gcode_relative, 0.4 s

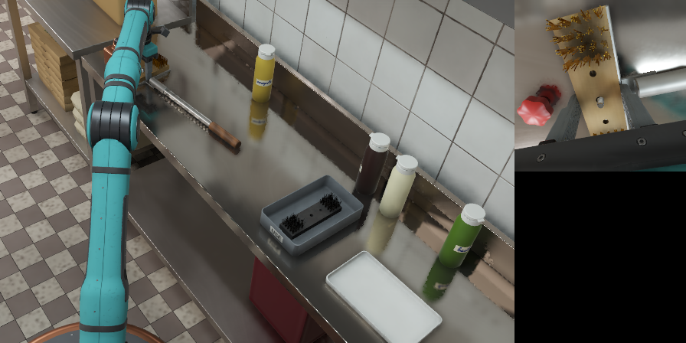R 386 907 23, 0 0 -100, 41 -91 0, 51. Camera 39 -733 1210, 32 64 -70, 93 -36 10

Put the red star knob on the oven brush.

G91 G1 X-0.2 Y0.1 Z-0.6 A0.0 B0.0 C0.0 S62.4
